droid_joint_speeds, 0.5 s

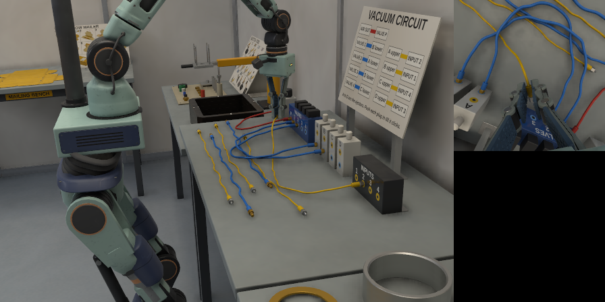R joints -4 36 13 100 -10 45 -21, 523 120 119, 1 0 -100, -68 73 0, 10. Torso joints 392. Base. Camera 92 -1393 564, 16 93 -34, 98 -19 -5

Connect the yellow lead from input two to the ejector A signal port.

[0.03, 0.14, -0.34, -0.13, 0.25, -0.04, 0.80, 1.00, 0.000, 0.000, 0.000, 0.000]
